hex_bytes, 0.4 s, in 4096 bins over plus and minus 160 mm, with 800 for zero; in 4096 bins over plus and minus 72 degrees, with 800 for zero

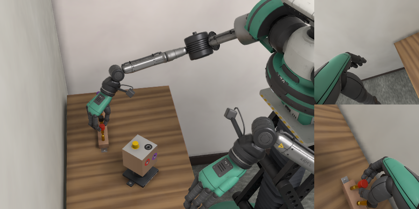R -212 1150 1160, 0 100 -1, -72 -1 -70, 18, tips 15 28 124, 23 62 125, 7 59 126, -10 40 66, -21 39 59. L 132 835 601, 0 100 1, 92 -1 40, 96, tips 15 12 123, 21 -106 124, 4 -106 125, -13 -107 122, -28 -104 102. Base. Camera 2076, 0 67 75, 100 -1 0

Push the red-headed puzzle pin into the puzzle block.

7FE8017D4800800800FF38098857D97F97AC7ED7FD7D17E68018017CA8068007E2800800800800800800000800800800800800800800800800800800800800800800800800800
